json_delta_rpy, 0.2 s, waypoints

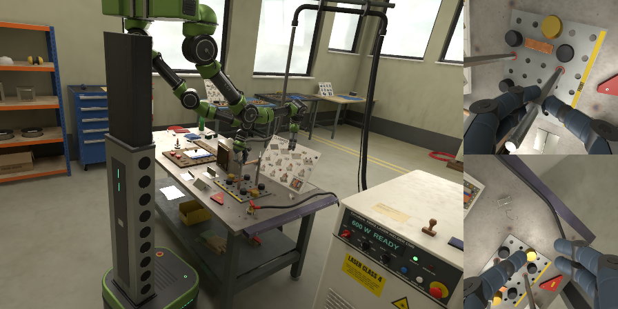R 659 -419 1092, -24 -16 -96, -80 -53 29, 30, tips 0 -24 145, 12 23 146, -12 23 147. L 507 -188 957, 30 -3 -95, -95 6 -30, 6, tips 0 12 144, 12 -8 145, -12 -13 146. Base. Camera -761 -1147 1617, 72 59 -36, 66 -74 10

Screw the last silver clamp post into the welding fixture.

{"right": {"position": {"x": 0.3, "y": -0.1, "z": -0.1}, "thumb": {"thumb_x": 0.0, "thumb_y": 0.1, "thumb_z": 0.0}, "index": {"index_x": 0.0, "index_y": 0.0, "index_z": 0.1}, "middle": {"middle_x": 0.0, "middle_y": -0.1, "middle_z": 0.1}}, "left": {"position": {"x": 2.4, "y": 3.7, "z": 0.7}, "rotation": {"roll": 0.5, "pitch": 0.1, "yaw": -35.8}, "grip": 0.00, "thumb": {"thumb_x": 0.0, "thumb_y": -28.5, "thumb_z": -17.6}, "index": {"index_x": 0.0, "index_y": 20.0, "index_z": -10.4}, "middle": {"middle_x": 0.0, "middle_y": 25.9, "middle_z": -12.9}}, "base": {"forward": 0.0, "left": 0.1, "turn_left": 0.0}}
